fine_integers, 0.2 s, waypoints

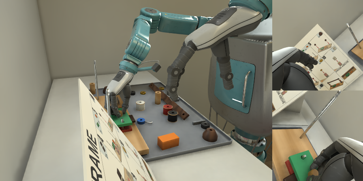R 601 19 75, -1 2 -100, 88 47 0, 10, tips 16 30 124, 22 56 125, 4 56 125. L 502 306 257, 0 0 -100, -100 0 0, 96, tips 15 12 123, 21 -106 124, 4 -106 125. Base. Camera 709 595 384, -26 -89 -37, -96 28 -1
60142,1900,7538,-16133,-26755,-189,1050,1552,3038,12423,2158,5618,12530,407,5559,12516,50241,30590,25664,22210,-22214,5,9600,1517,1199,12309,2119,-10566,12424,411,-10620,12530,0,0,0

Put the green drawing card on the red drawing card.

60142,1900,7038,-16133,-26757,-189,0,1694,3971,12188,2092,5009,12319,383,5184,12320,50243,30580,25660,22206,-22215,4,9600,1517,1199,12309,2119,-10566,12424,411,-10620,12530,-10,-1,0
